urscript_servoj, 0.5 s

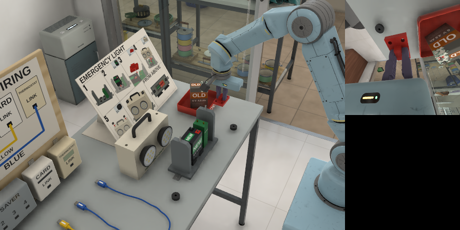R joints 14 27 3 103 -17 58 64, 542 -104 123, 0 0 -100, 100 -1 0, 13. Torso joints 457. Camera 115 893 928, 42 -65 -64, -86 -51 -4
servoj([0.2516, 0.4716, 0.0527, 1.7942, -0.3010, 1.0191, 1.1226])
rq_move(210)
set_torso([0.457])

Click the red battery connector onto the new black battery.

servoj([0.1378, 0.3643, 0.1162, 1.7001, -0.3965, 1.2659, 1.2147])
rq_move(235)
